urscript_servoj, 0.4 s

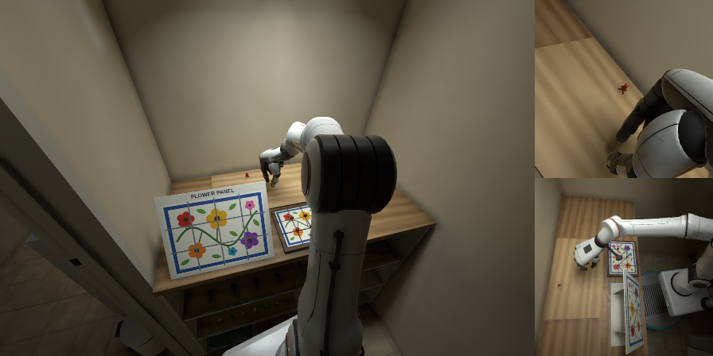R joints 24 15 101 23 46 -72, 652 -158 956, -1 1 -100, 97 23 -1, 5, tips 21 47 177, 22 86 178, 9 62 105, -14 57 94, -30 56 84. Torso joints 438. Base. Camera 21 122 1517, 72 -30 -62, -39 -92 0
servoj([0.4217, 0.2564, 1.7614, 0.4001, 0.8067, -1.2490])
rq_move(245)
set_thumb([0.021, 0.047, 0.177])
set_index([0.022, 0.086, 0.178])
set_middle([0.009, 0.062, 0.105])
set_ring([-0.014, 0.057, 0.094])
set_little([-0.030, 0.056, 0.084])
set_torso([0.438])
set_base([0.000, 0.000, 0.0000])

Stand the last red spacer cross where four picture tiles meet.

servoj([0.2594, 0.4737, 1.4788, 0.1669, 0.6839, -0.7215])
rq_move(244)
set_thumb([0.022, 0.048, 0.177])
set_middle([0.009, 0.062, 0.106])
set_little([-0.030, 0.055, 0.084])
set_base([0.000, 0.000, 0.0001])
